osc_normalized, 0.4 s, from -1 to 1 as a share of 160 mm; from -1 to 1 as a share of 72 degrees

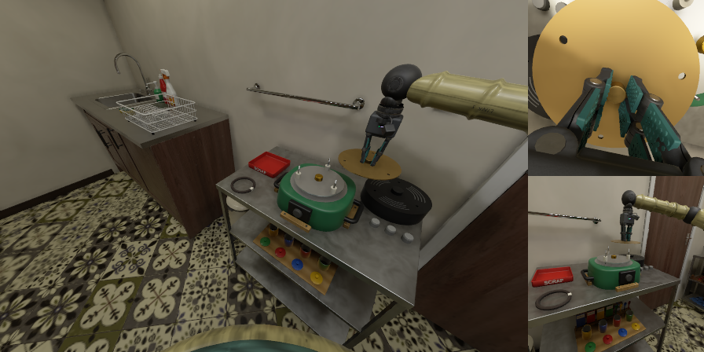R 712 -280 215, 0 -1 -100, 50 87 -1, 20. Camera 136 11 529, 79 11 -60, 14 -99 0

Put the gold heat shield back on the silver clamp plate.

[-0.051, 0.643, -0.001, 0.000, 0.000, 0.000, 1.00]
